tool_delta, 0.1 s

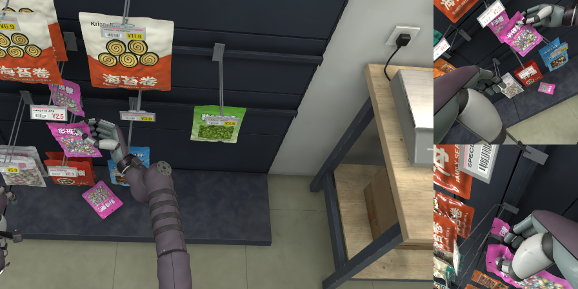R -256 1105 689, -95 -27 12, 12 -1 99, 0, tips 15 36 140, 21 51 141, 4 49 140, -13 44 136, -27 46 121. L -384 1100 394, 0 100 0, 10 0 -100, 114, tips 15 24 137, 21 -109 141, 4 -109 140, -13 -110 136, -28 -111 118. Camera 1960, 10 85 51, 99 -12 0

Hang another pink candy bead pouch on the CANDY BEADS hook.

R507497526500500500500t501508498i499494498m500498499r500500500l500500500 L500500500
